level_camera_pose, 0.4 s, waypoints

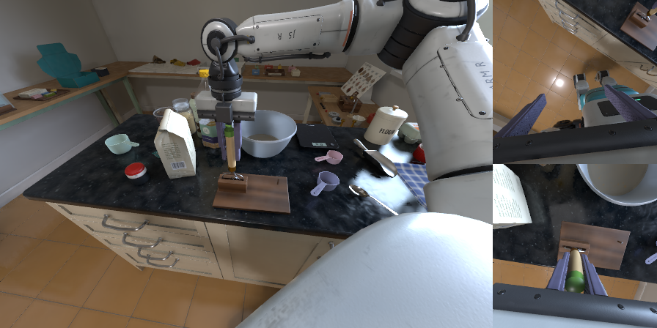R -42 290 362, 0 100 0, 99 0 -11, 25. L -243 36 -23, 0 100 0, 85 0 53, 128. Base. Head -32 42. Camera 1347, 0 67 74, 100 0 0
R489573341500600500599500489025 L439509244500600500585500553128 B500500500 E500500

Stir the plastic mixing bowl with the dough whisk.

R490558341500600500599500489000 E501500
